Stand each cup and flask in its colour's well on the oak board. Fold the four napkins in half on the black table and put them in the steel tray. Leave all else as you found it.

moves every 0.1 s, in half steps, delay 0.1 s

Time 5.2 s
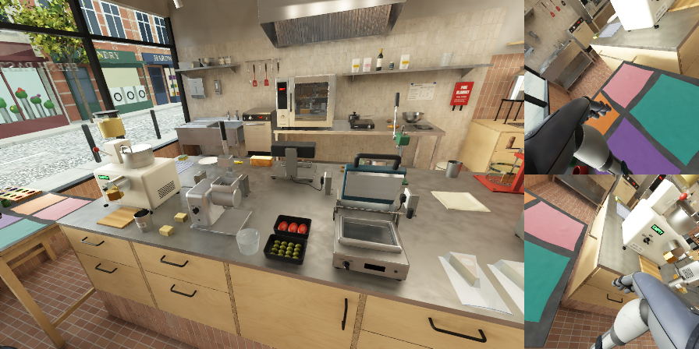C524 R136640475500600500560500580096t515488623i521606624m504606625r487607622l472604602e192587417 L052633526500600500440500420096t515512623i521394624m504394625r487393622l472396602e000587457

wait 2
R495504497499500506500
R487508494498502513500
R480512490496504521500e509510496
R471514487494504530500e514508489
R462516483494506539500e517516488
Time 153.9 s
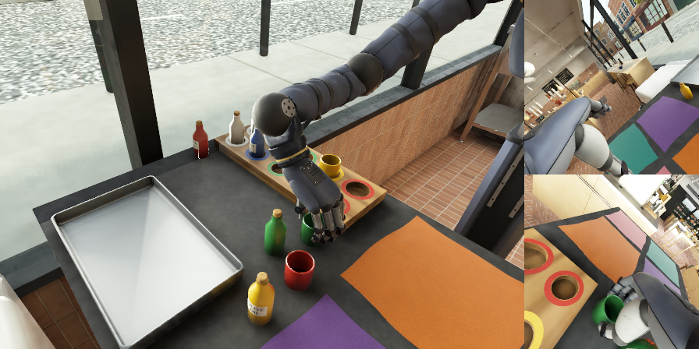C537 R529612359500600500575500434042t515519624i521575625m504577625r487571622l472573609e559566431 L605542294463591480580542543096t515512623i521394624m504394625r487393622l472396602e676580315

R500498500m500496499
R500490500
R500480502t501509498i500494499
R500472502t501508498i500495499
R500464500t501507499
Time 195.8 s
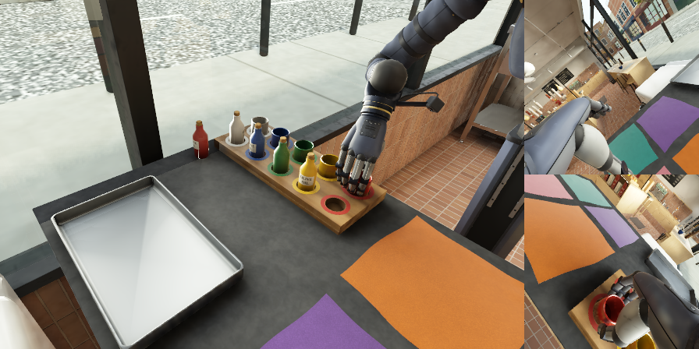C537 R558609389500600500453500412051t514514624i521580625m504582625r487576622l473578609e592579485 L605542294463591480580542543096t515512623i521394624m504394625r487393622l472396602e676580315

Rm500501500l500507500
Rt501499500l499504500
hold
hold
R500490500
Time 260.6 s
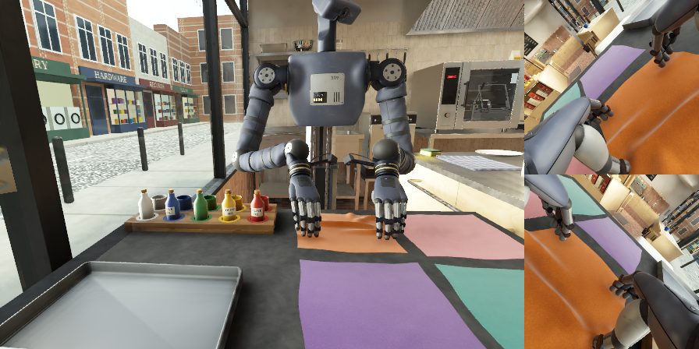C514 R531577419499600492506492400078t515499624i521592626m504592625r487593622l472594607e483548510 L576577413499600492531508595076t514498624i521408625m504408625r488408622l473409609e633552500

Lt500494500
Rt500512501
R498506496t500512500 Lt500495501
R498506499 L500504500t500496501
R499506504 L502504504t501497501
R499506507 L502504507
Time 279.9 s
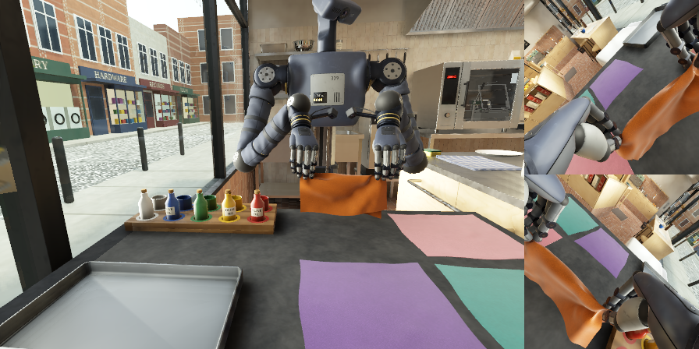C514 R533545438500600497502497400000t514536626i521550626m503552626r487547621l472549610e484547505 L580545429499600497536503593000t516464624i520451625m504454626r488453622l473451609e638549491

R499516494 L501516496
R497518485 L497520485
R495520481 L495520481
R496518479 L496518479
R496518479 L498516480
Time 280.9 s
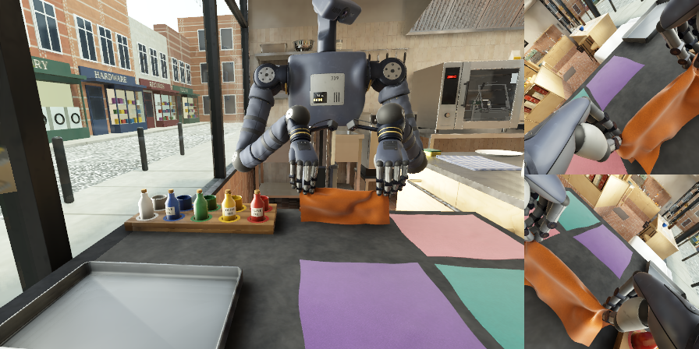C514 R532555428500600498502498400000t514536626i521550626m503552626r487547621l472549610e483547506 L579555420499600498536503593000t516464624i520451625m504454626r488453622l473451609e638548491

R496520476 L495518478
R496520476 L495518478
R496518479 L496518476
R496518479 L497520478
R496520476 L497520478
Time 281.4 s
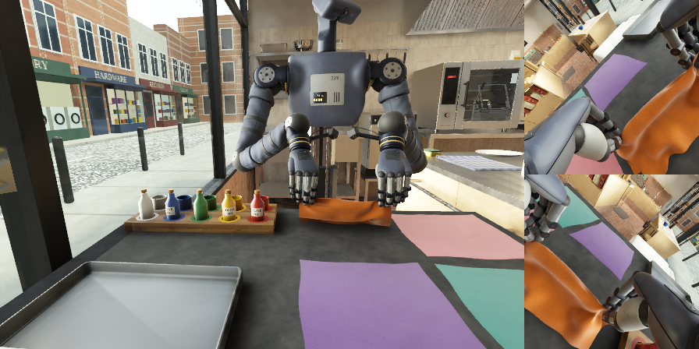C514 R531561422500600498502498400000t514536626i521550626m503552626r487547621l472549610e483546505 L577561413499600498536503593000t516464624i520451625m504454626r488453622l473451609e636548489

R496520476 L496518476
R497518478 L495518478
R496518479 L495520478
R495520478 L496520476
R496520476 L497518478
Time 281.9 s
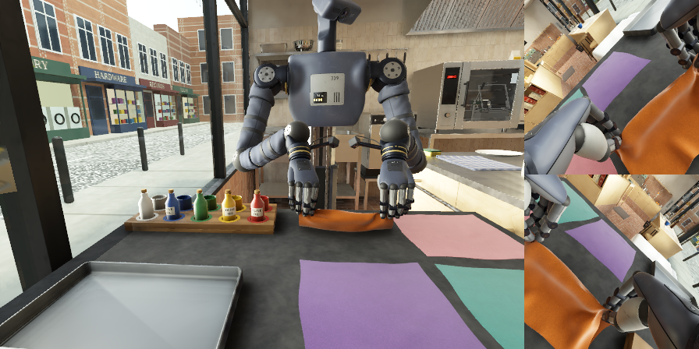C514 R530566416500600498502498400000t514536626i521550626m503552626r487547621l472549610e484546503 L576566407499600498536503593000t516464624i520451625m504454626r488453622l473451609e635548487

R496520476 L496518479
R497518478 L495520478
R497518478 L496518476
R495518478 L496518476
R495520478 L496518476
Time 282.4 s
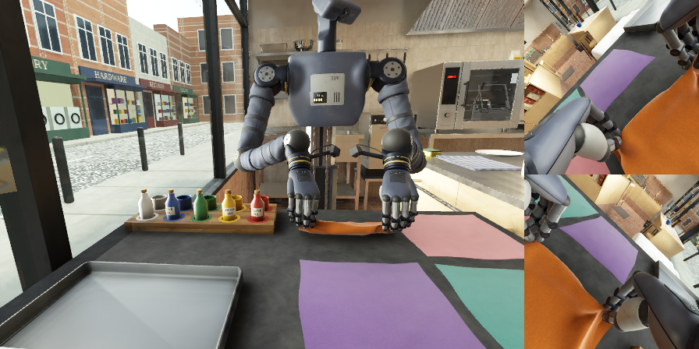C514 R529571409500600498502498400000t514536626i521550626m503552626r487547621l472549610e485545500 L575571400499600498536503593000t516464624i520451625m504454626r488453622l473451609e632547484

R496518479 L496518479
R496516482 L496516482
R498512483 L495512483
R497508485 L497508485
R497506488 L497506488
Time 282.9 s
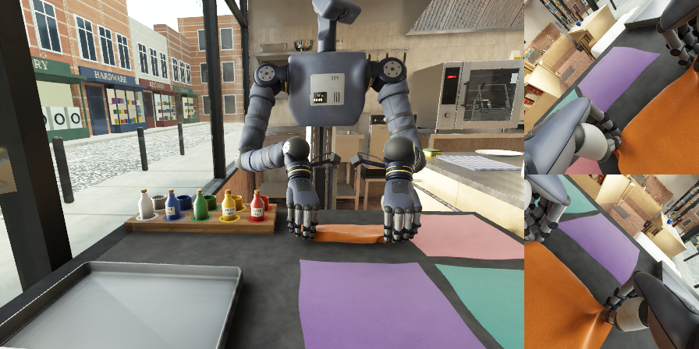C514 R528576404500600498502498400000t514536626i521550626m503552626r487547621l472549610e487544497 L574575395499600497536503593000t516464624i520451625m504454626r488453622l473451609e630546481

R497504490 L497504490
R499502494
L501500498
hold
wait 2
R499500504 L502500504
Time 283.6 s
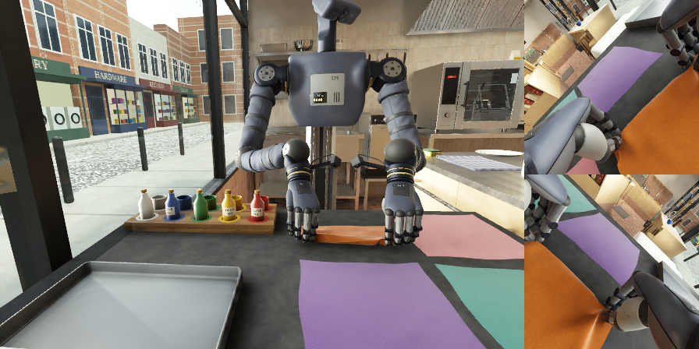C514 R527576402500600498502498400000t514536626i521550626m503552626r487547621l472549610e487544497 L574576393499600497536503593000t516464624i520451625m504453626r488453622l473451609e630546480

R499500507t501513496i500495498m501496498r500502500l500502500 L504500508t500493499i500503499m500499499r500497500l499497500
R500500510t501505498i500502500m501502499r500507500l500506500 L504500511t500498500i500496500m500493500r500492500l499492500
R500500510t501503499i500504500r500508500l499509501 L504498511t499500501i500493500m500490500r500490500l500491500
R499500507t501499499i500510500m500506499r500509500l500510500 L504498508t499505501i500487501m500487500r500492500l500489500
R500500503t501501499m500503499r500504500l501504499 L502500507t499503500i500493500m500494500r500495500l500495500
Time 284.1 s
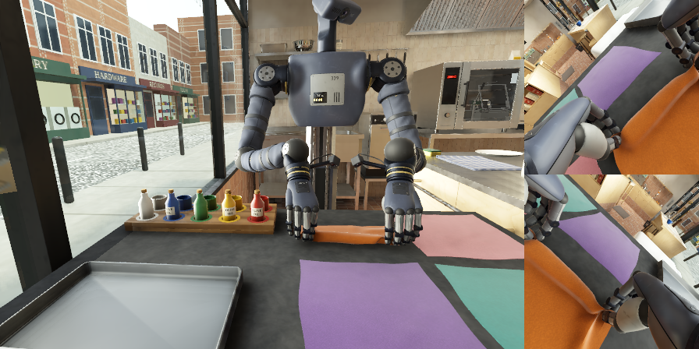C514 R527576405500600498502498400002t515537625i521553626m504555625r487555621l472558610e486545498 L575576396499600497536503593006t515464625i521443626m504443625r488443622l472441609e631546482

R500500503t500497499i500510498m500505500r500505500l501504499 Lt500506500i500494500m500494500r500493500l500493500
Ri500504499 L502500504t500503500i500499500m500498500r500495500l501496500
R500498503t500496500i500502500m500503500r500504500l500504500 L502500504t500505500i500495500m500495500r500494500l501494500
R500498503t500496500i500501501m500503500r500504500l500504500 L501500506t500503500i500497500l500497500
R499500504 L501498506t500505500i500495500m500495500r500495500l500495500
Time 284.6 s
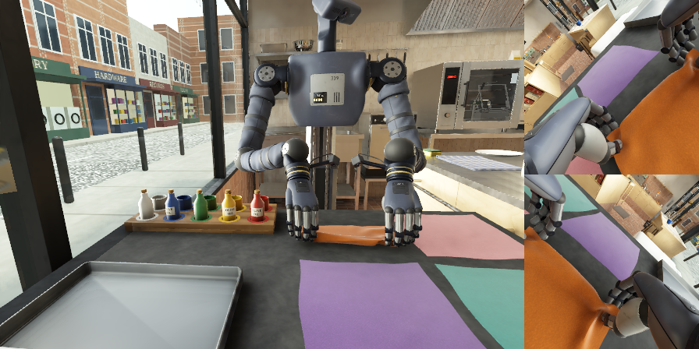C514 R527576405500600498502498400014t515533624i521562625m504561625r487561621l473564609e486545499 L575576397499600497536503593020t515471625i521435626m504436625r488435622l473433609e632547483

R499500504t500497500i500502500m500503500r500503500l500503500 L502498504t500503500i500498500m500497500r500497500l500497500
R500500503 L502500504t500505500i500496500m500495500r500495500l500495500
R500500503t500497500i500503500m500503500r500503500l500502500 L503500505t500503500m500497500r500497500l500497500
R502500504i500502500 L503500505t500505500i500495500m500496500r500496500l500496500
R499500504l500501500 L502500504
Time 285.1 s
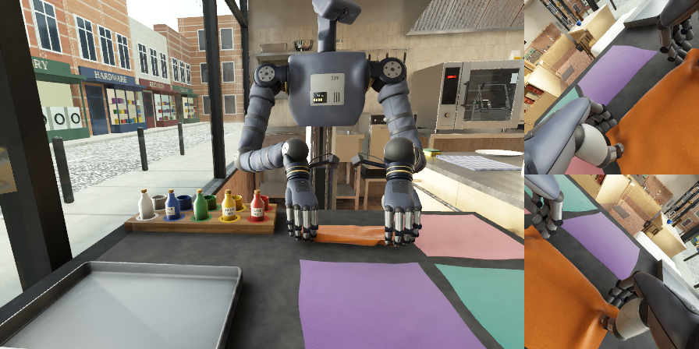C514 R527576406500600498502498400021t515529624i521565625m504565625r487566621l473567609e486545500 L576576398499600497536503593032t515476624i521430626m504430625r488429622l472427609e633547484

R500500503 L500500503
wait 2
R500500500
hold
L500502500
L500504500
L500504500
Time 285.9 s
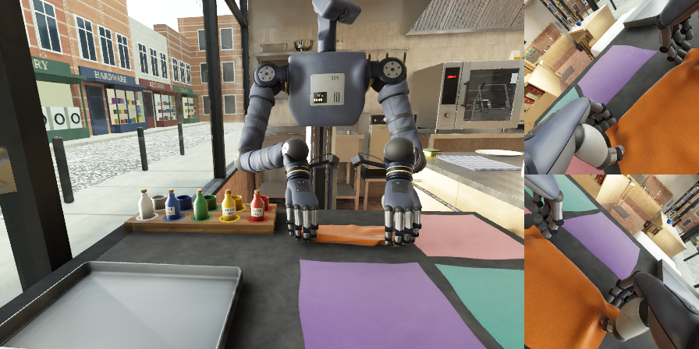C514 R527576407500600498502498400022t515528624i521565625m504566625r487566621l472568609e486545500 L576576399499600497536503593036t514479624i521428626m504428625r488427622l472426609e633547484

L500504500
hold
hold
L498500499
L499500494
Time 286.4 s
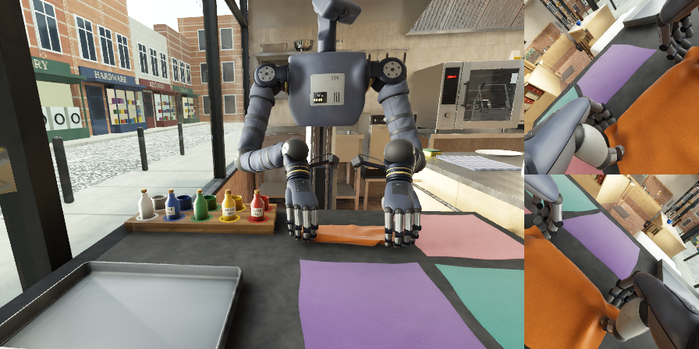C514 R527576407500600498502498400022t515528624i521565625m504566625r487566621l472568609e486545500 L576577399499600497536503593036t514479624i521428626m504428625r488427622l472426609e633547485

L499500492
L499500489
L499500489
L499500489
L498500486
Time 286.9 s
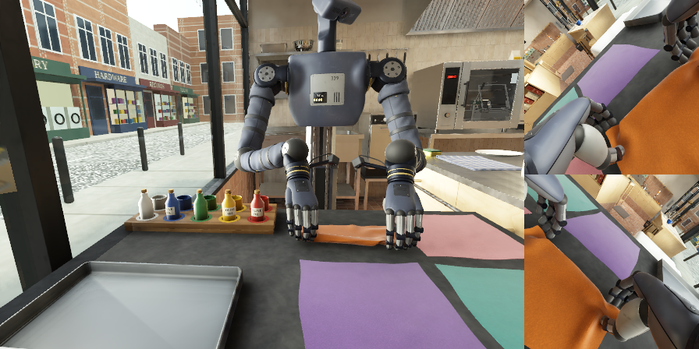C514 R527576406500600498502498400022t515528624i521565625m504566625r487566621l472568609e486545500 L576577396499600497536503593036t514479624i521428626m504428625r488427622l472426609e632546482

L498500486
L498498486
L498498486
L499500489
L500500490
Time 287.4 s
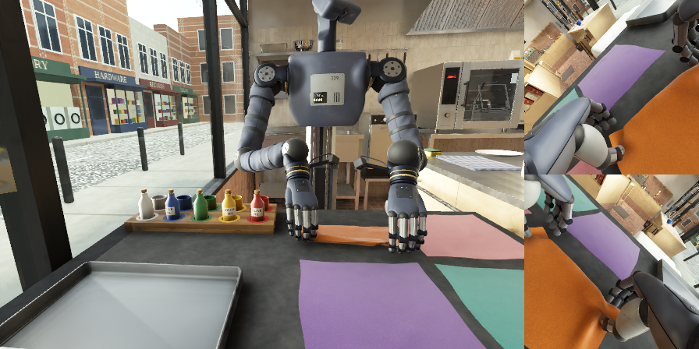C514 R527576406500600498502498400022t515528624i521565625m504566625r487566621l472568609e486545500 L575577392499600497536503593036t514479624i521428626m504428625r488427622l472426609e630545479

L500500490
L499500492
L499500492
L501500493
L500500497
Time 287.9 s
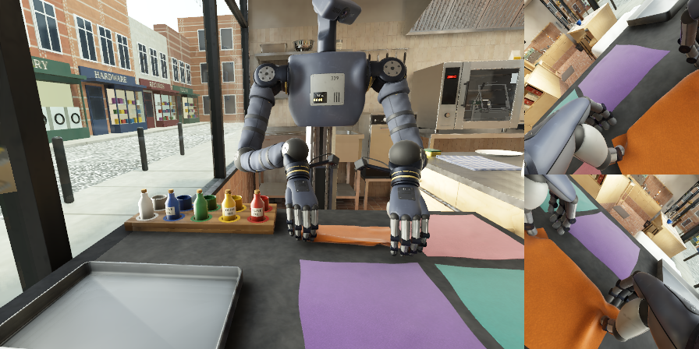C514 R527576407500600498502498400022t515528624i521565625m504566625r487566621l472568609e486545500 L575577389499600497536503593036t514479624i521428626m504428625r488427622l472426609e629544478

hold
L500498500
hold
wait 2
L502494501
L500488503
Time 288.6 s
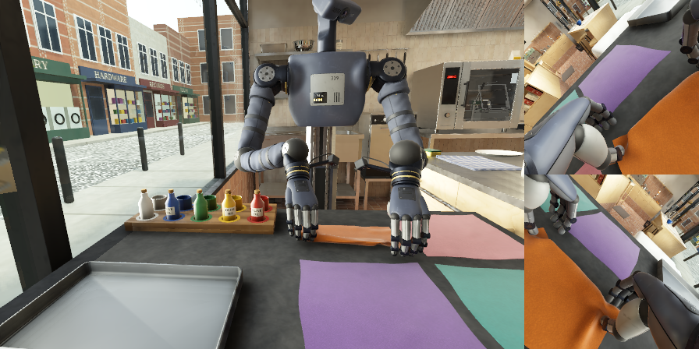C514 R527576406500600498502498400022t515528624i521565625m504566625r487566621l472568609e486545500 L575577389499600497536503593036t514479624i521428626m504428625r488427622l472426609e629544478

L501486506
L501488508
L502492514
L502496520
L503498522
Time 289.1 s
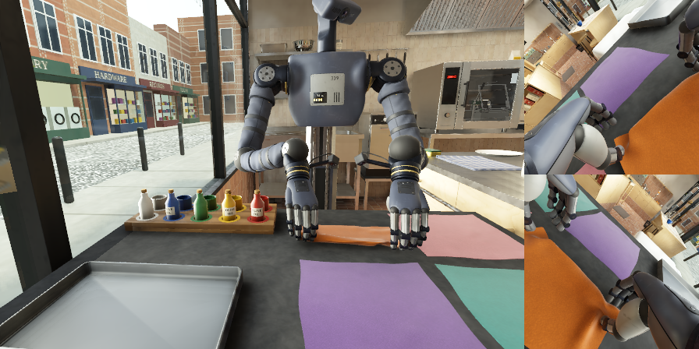C514 R527576406500600498502498400022t515528624i521565625m504566625r487566621l472568609e486545500 L575574392499600497536503593036t514479624i521428626m504428625r488427622l472426609e631545479

L501500524
L499502520
L502504514
L501508508
L499508504
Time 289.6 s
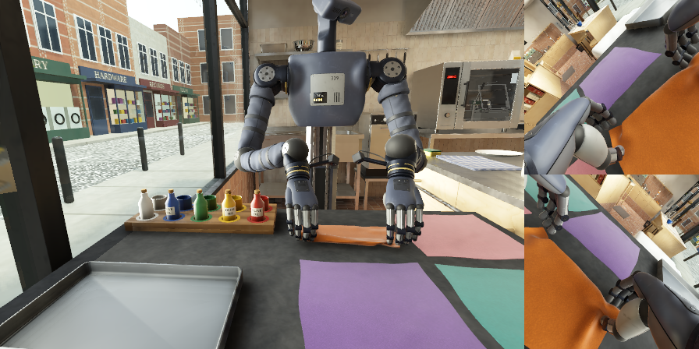C514 R527576407500600498502498400022t515528624i521565625m504566625r487566621l472568609e486545500 L576574397499600497536503593036t514479624i521428626m504428625r488427622l472426609e632547483

L499508502
L500508500
L500508500
L500508500
L500506500
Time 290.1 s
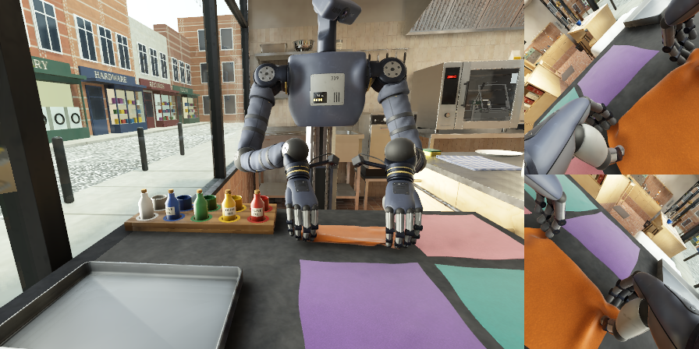C514 R527576407500600498502498400022t515528624i521565625m504566625r487566621l472568609e486545500 L576577397499600497536503593036t514479624i521428626m504428625r488427622l472426609e632547484

L500504500
hold
hold
L500502497
L499502494t501500500
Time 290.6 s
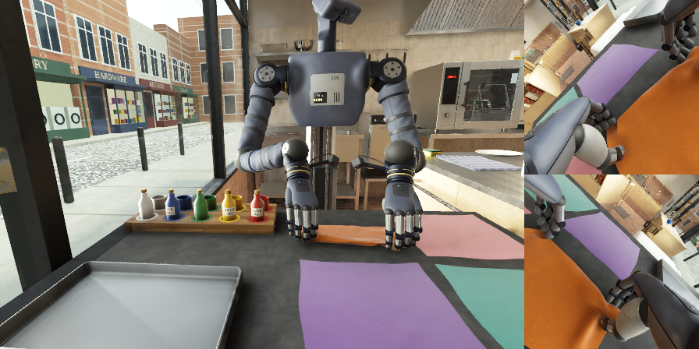C514 R527576407500600498502498400022t515528624i521565625m504566625r487566621l472568609e486545500 L576577397499600497536503593037t515479625i521428626m504428625r488427622l472426609e632547483

L499502492
L499502489
L499502489t500498500
L499500489
L500500487
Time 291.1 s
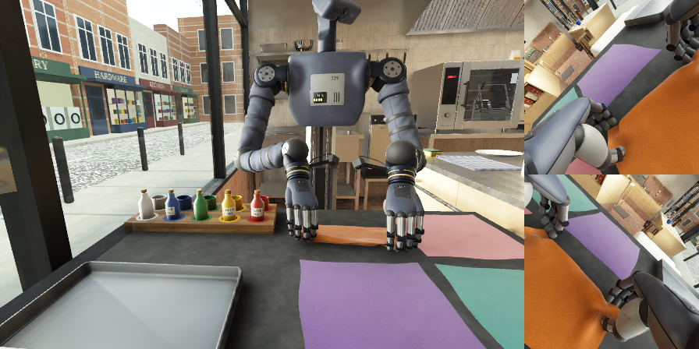C514 R527576407500600498502498400022t515528624i521565625m504566625r487566621l472568609e486545500 L575577394499600498536503593037t515480625i521428626m504428625r488427622l472426609e631546481

L500502487
L499500489
L499500489t500498499
L499502489
hold
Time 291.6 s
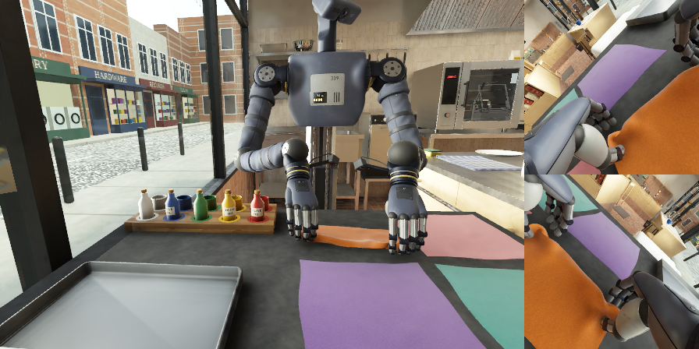C514 R527576406500600498502498400022t515528624i521565625m504566625r487566621l472568609e486545500 L575577391499600497536503593035t515478624i521428626m504428625r488427622l472426609e630545479

L500500497
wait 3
Lt500500501
L500498500
R500496500 L500496500
R500492497t500497500i500503500m500503500r500502500l500503500 L500492500t499502500i500499500m500499500r500499500l500498500
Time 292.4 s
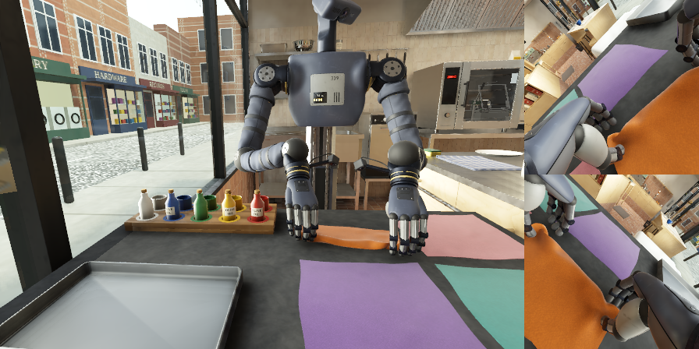C514 R527576407500600498502498400022t515528624i521565625m504566625r487566621l472568609e486545500 L575577391499600497536503593035t515478625i521428626m504428625r488427622l472426609e630545479

R501490496 L500488500t500502500
R501488496t500495500i500505500m500505500r500505500l500505500 L500484500t500502500i500498500m500498500r500498500l500498500
R499486494m500503500 L500482500
R499486494t500495500i500505500m500505500r500505500l500505500 L502484501t500502500i500498500m500498500r500498500l500498500
R501488493m500503500 L500484500
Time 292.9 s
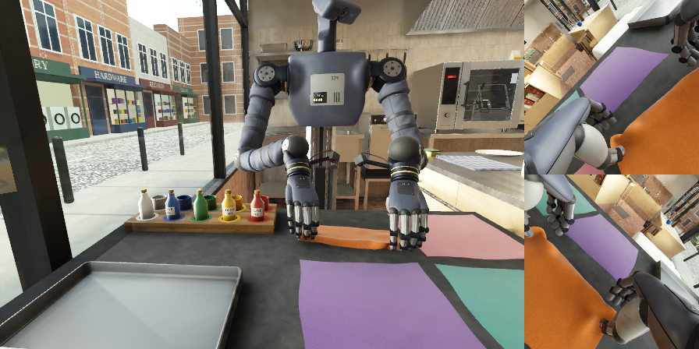C514 R527573405500600498502498400033t515523624i521571625m504571625r487571621l472573609e486544498 L575573391499600497536503593039t515480625i521425626m504426625r488425622l472423609e630544478

R501490493t500495500i500505500m500505500r500505500l500505500 L500486500t500502500m500498500r500498500l500498500
R499492494 L500488500t500502500i500499500
R500494497 L500492500
L500496500
hold
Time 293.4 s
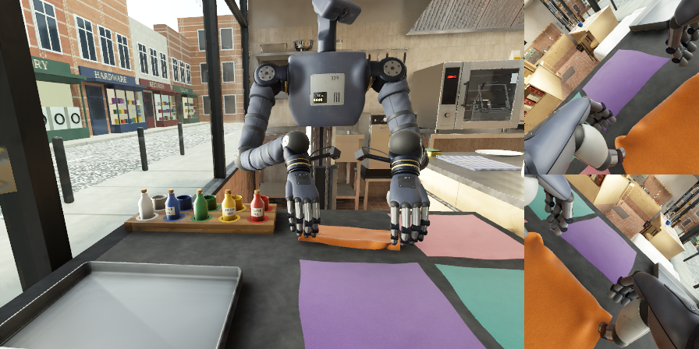C514 R527571404500600498502498400043t515518624i521576625m504576625r487577621l472578609e486544496 L575570391499600497536503593044t515483625i521424626m504424625r488423622l472421609e630544477

hold
R502502497500502500500 L494504501500502500500
R503504492500506500500 L488506503500504500500
R506508489502506501500 L483508505503506500500e502494491
R507510491502506501500 L482510504503508500500e507490485
R506510492500506500500 L486512502501506498500e509492489
